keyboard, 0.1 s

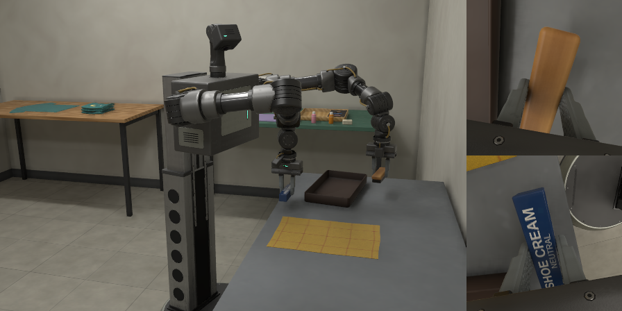R 193 623 1803, 0 100 0, -94 0 35, 29. L 580 595 1918, 1 100 0, 87 -1 -48, 37. Base. Camera 1487, -1 26 97, 100 2 0

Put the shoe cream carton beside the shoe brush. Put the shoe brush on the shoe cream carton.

R> r7 s10 q1 x6 L> a26 r1 s4 q2 x5
